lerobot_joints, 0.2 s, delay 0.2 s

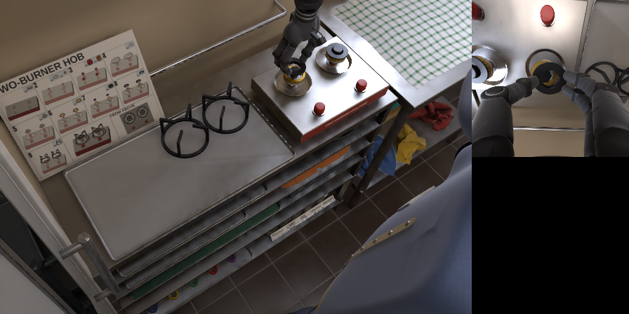R joints 108 59 -119 112 -74 3 63, 680 -411 180, 0 1 -100, 19 98 1, 44, tips 0 -33 177, 15 34 178, -15 34 178. Torso joints 840. Base. Camera 143 457 1229, 34 -40 -85, -71 -70 4
{"j1.pos": 107.9, "j2.pos": 58.5, "j3.pos": -118.9, "j4.pos": 112.1, "j5.pos": -73.7, "j6.pos": 3.4, "j7.pos": 63.0, "grip.pos": 29, "thumb_x.pos": 0.0, "thumb_y.pos": -33.1, "thumb_z.pos": 176.8, "index_x.pos": 15.2, "index_y.pos": 33.8, "index_z.pos": 178.5, "middle_x.pos": -15.2, "middle_y.pos": 33.7, "middle_z.pos": 178.2, "t1.pos": 839.6, "forward.pos": 0.0, "left.pos": 0.0, "turn_left.pos": 0.0}

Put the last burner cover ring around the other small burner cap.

{"j1.pos": 107.2, "j2.pos": 59.2, "j3.pos": -119.4, "j4.pos": 111.3, "j5.pos": -73.2, "j6.pos": 2.5, "j7.pos": 61.6, "grip.pos": 20, "thumb_x.pos": 0.0, "thumb_y.pos": -7.0, "thumb_z.pos": 167.7, "index_x.pos": 15.2, "index_y.pos": 12.1, "index_z.pos": 172.3, "middle_x.pos": -15.2, "middle_y.pos": 12.1, "middle_z.pos": 172.1, "t1.pos": 839.9, "forward.pos": 0.0, "left.pos": 0.0, "turn_left.pos": 0.0}
